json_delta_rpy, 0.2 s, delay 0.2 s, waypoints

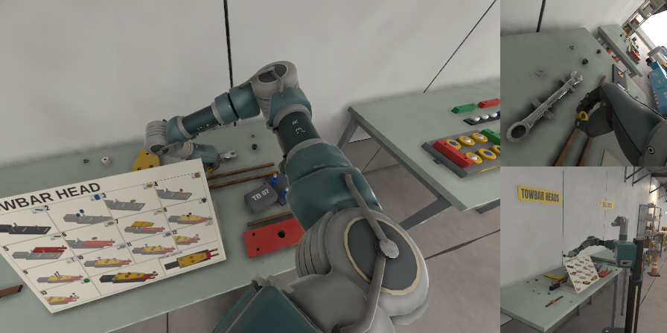R 511 -251 44, -1 0 -100, -30 -95 1, 11, tips 16 32 124, 24 55 125, 6 61 126, -10 42 56, -22 41 51. Base. Head -45 50. Camera 109 -59 555, 45 -45 -77, -71 -70 0

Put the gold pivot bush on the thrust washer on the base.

{"arm": {"position": {"x": -38.7, "y": -69.8, "z": 37.6}, "rotation": {"roll": -0.3, "pitch": 0.3, "yaw": -10.9}, "grip": 0.00, "thumb": {"thumb_x": 0.7, "thumb_y": 15.1, "thumb_z": -5.0}, "index": {"index_x": -1.3, "index_y": -6.9, "index_z": -2.3}, "middle": {"middle_x": 0.0, "middle_y": -9.0, "middle_z": -4.0}, "ring": {"ring_x": 0.0, "ring_y": 2.0, "ring_z": -1.0}, "little": {"little_x": 0.7, "little_y": -0.8, "little_z": 0.7}}, "base": {"forward": -0.1, "left": 0.8, "turn_left": 0.0}}
